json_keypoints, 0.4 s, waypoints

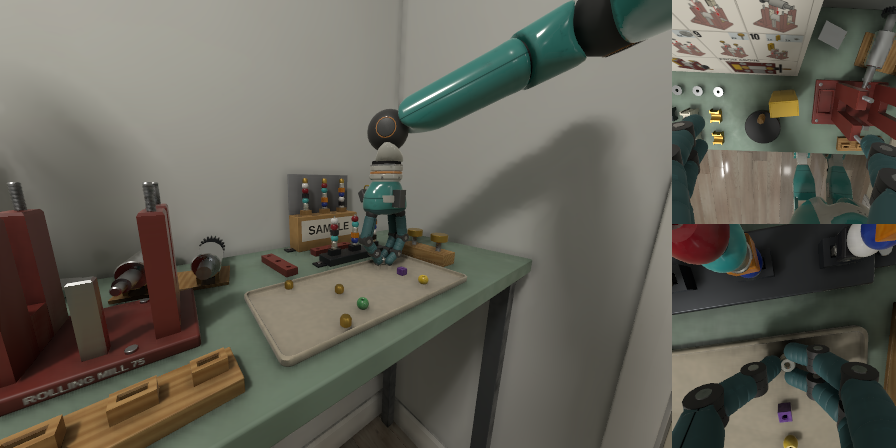R 468 -367 800, 0 0 -100, -9 -100 0, 1, tips 0 -10 145, 12 8 146, -12 8 146. L 509 226 1079, 0 0 -100, 0 -100 0, 126, tips 0 75 145, 12 -74 147, -12 -74 147. Base. Head -34 10. Camera 170 -52 944, 81 -55 -18, -56 -83 0
{"right": {"points": [467.9, -367.3, 920.3, 469.2, -356.7, 800.3, 467.3, -377.9, 800.3], "thumb": [0.0, -10.4, 145.0], "index": [11.5, 8.4, 146.3], "middle": [-11.5, 7.7, 145.6]}, "left": {"points": [508.9, 225.6, 1199.2, 509.0, 152.5, 1079.2, 509.0, 298.6, 1079.1], "thumb": [0.0, 75.1, 145.4], "index": [11.5, -74.0, 146.6], "middle": [-11.5, -74.0, 146.6]}, "base": [0.0, 0.0, 0.000], "head": [-0.599, 0.183]}

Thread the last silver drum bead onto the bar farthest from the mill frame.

{"right": {"points": [468.7, -368.7, 926.6, 469.1, -358.4, 806.6, 467.8, -378.4, 806.6], "thumb": [0.0, -5.8, 143.0], "index": [11.5, 5.0, 144.8], "middle": [-11.5, 6.0, 144.9]}, "left": {"points": [509.1, 225.3, 1199.2, 509.2, 152.2, 1079.2, 509.2, 298.3, 1079.2]}}
